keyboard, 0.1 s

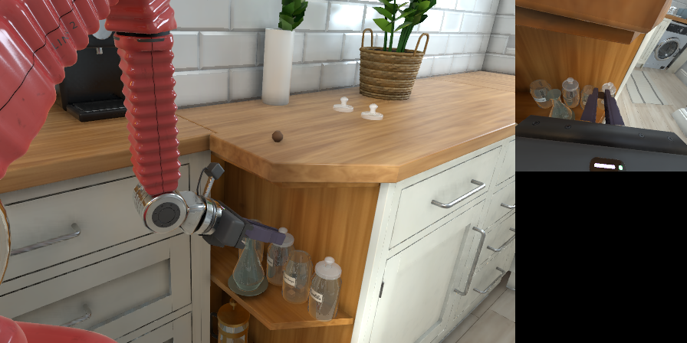R 59 434 702, 76 47 45, 54 -6 -84, 15. Camera 658, 2 38 92, 100 -5 0

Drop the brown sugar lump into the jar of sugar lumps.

> d11 f16 w13 i1 q2 x3
